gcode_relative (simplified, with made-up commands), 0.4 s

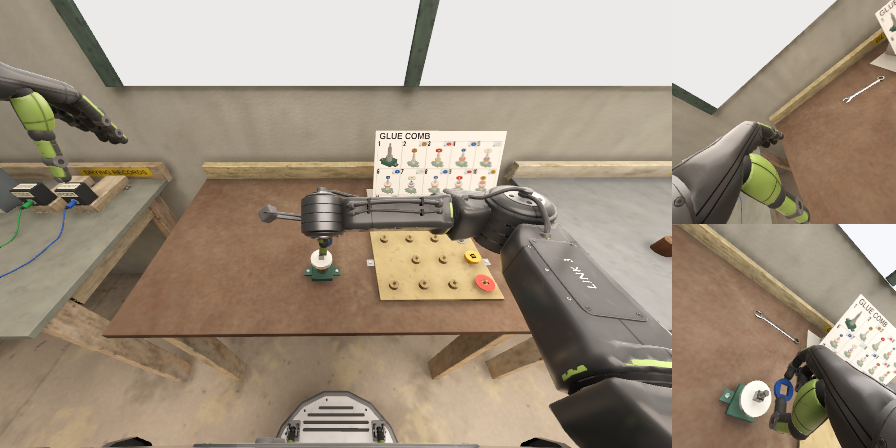R 465 28 121, 0 0 -100, 99 -13 0, 16, tips 17 25 107, 18 67 108, 6 44 65, -10 41 58, -21 41 53. L 433 393 381, 0 0 -100, -100 0 0, 96, tips 15 12 123, 21 -106 124, 4 -106 125, -13 -107 122, -28 -104 102. Base. Head 0 46. Camera 104 4 561, 69 0 -72, 0 -100 0

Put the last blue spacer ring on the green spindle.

T1 G91 G1 X0.1 Y0.4 Z-2.5 A0.0 B-0.1 C-0.2 S0.6
T2 G91 G1 X0.0 Y-0.8 Z0.2
